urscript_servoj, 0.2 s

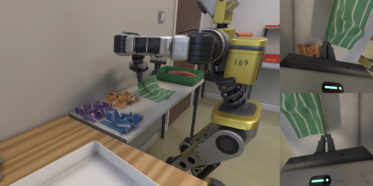R joints 88 50 -96 89 -82 77 -55, 491 -238 103, -1 18 -98, 100 4 0, 9. L joints 90 11 -98 77 -84 72 -23, 483 -30 103, 1 -19 -98, -100 -3 0, 2. Torso joints 338. Base. Camera -150 805 413, 57 -75 -35, -79 -61 1
servoj([1.5437, 0.8755, -1.6733, 1.5455, -1.4333, 1.3390, -0.9615]) # right
rq_move(235) # right
servoj([1.5663, 0.1959, -1.7136, 1.3445, -1.4694, 1.2570, -0.4065]) # left
rq_move(249) # left
set_torso([0.338])
set_base([0.000, 0.000, 0.0000])

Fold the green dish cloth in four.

servoj([1.5194, 0.8299, -1.6772, 1.4673, -1.4437, 1.3253, -0.9920]) # right
rq_move(245) # right
servoj([1.5418, 0.1627, -1.7204, 1.2520, -1.4723, 1.2563, -0.4620]) # left
rq_move(255) # left
set_base([0.000, 0.000, 0.0001])
